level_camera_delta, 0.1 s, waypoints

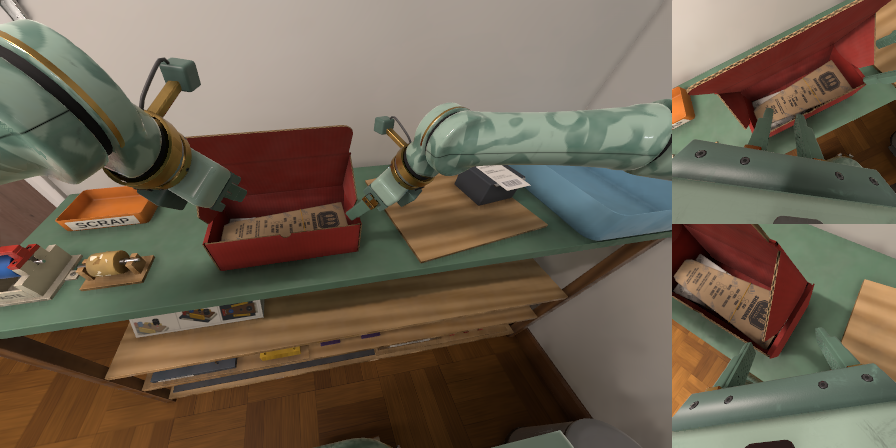R 63 316 373, -43 82 38, 62 -4 78, 85. L -165 216 286, 8 77 63, 86 27 -43, 30. Base. Head -10 46. Camera 450, 0 72 70, 100 0 0

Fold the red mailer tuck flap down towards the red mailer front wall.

R503502512498473496500 L526472509500524511500 B500500500 E502500
